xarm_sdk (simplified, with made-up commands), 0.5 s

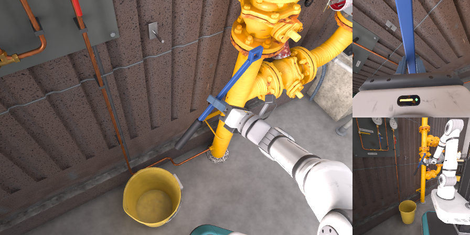R 294 -415 918, 80 -56 -21, -54 -52 -67, 22. Camera 284 79 1568, 13 -52 -84, -96 -28 2
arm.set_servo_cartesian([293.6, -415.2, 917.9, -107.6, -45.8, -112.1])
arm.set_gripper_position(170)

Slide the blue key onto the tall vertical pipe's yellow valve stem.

arm.set_servo_cartesian([235.3, -421.5, 975.8, -99.0, -24.5, -116.4])
arm.set_gripper_position(2)
